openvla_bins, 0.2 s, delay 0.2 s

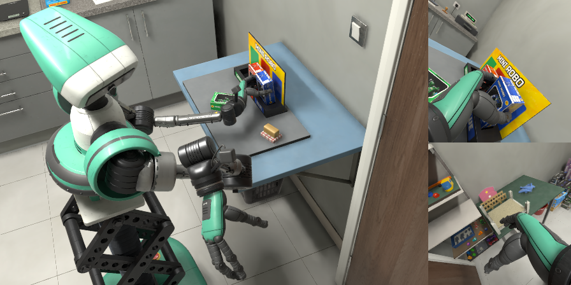R 75 213 891, 76 60 24, -45 75 -48, 96, tips 15 -12 123, 21 106 124, 4 106 125, -13 107 122, -28 104 102. L 196 -228 1736, 93 -22 31, 37 71 -60, 66, tips 15 -6 124, 21 -87 126, 4 -87 126, -13 -87 121, -27 -84 109. Base. Camera 1179, -8 -72 -69

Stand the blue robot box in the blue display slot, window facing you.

128 128 128 128 128 128 255 128 128 128 128 128 128 128 128 128 128 128 128 128 128 128 128 130 130 125 128 129 138 128 128 128 128 128 128 128 128 128 128 128 128 128 128 128 128 128 128
